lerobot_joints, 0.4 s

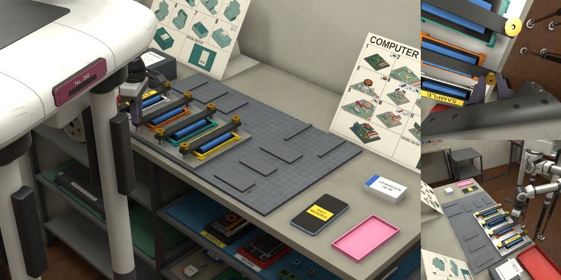R joints -84 101 97 128 86 78 31, 594 138 919, 0 0 -100, -96 -29 0, 23. Torso joints 671. Base. Camera -774 -891 1929, 73 42 -54, 49 -87 -2
{"j1.pos": -84.3, "j2.pos": 100.7, "j3.pos": 96.9, "j4.pos": 127.7, "j5.pos": 85.6, "j6.pos": 78.1, "j7.pos": 31.1, "grip.pos": 21, "t1.pos": 671.0, "forward.pos": 0.0, "left.pos": 0.0, "turn_left.pos": 0.0}

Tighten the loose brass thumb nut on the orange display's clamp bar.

{"j1.pos": -84.5, "j2.pos": 99.5, "j3.pos": 96.2, "j4.pos": 127.8, "j5.pos": 86.3, "j6.pos": 79.3, "j7.pos": 62.4, "grip.pos": 12, "t1.pos": 670.7, "forward.pos": 0.2, "left.pos": 0.0, "turn_left.pos": 0.0}
